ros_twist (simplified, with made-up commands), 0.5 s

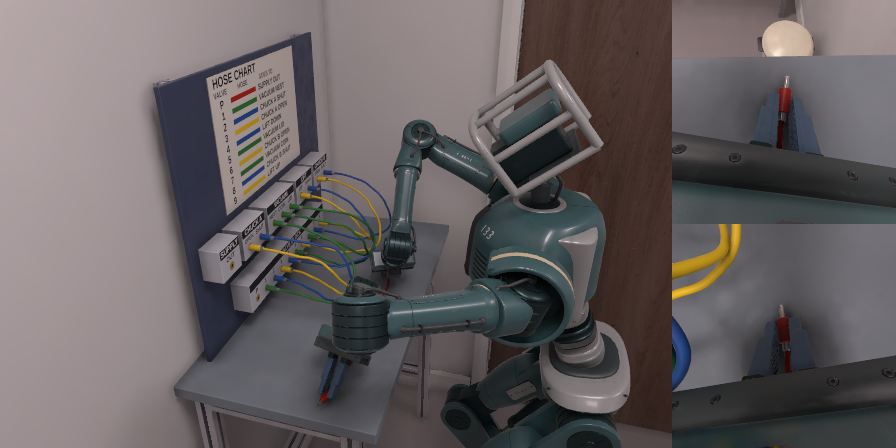R 391 -173 836, 29 -62 -73, -91 -43 0, 13. L 390 309 837, 17 66 -73, 96 -27 -1, 12. Base. Camera 69 1068 1618, 32 -84 -44, -94 -33 -5

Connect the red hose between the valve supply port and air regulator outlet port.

right_twist: {linear: {x: -0.065, y: 0.015, z: 0.156}, angular: {x: 0.03, y: -0.03, z: 0.06}}
right_gripper: {position: 0.007}
left_twist: {linear: {x: -0.008, y: -0.003, z: 0.134}, angular: {x: -0.04, y: -0.04, z: -0.11}}
left_gripper: {position: 0.000}
cmd_vel: {linear: {x: 0.000, y: 0.000}, angular: {z: 0.000}}
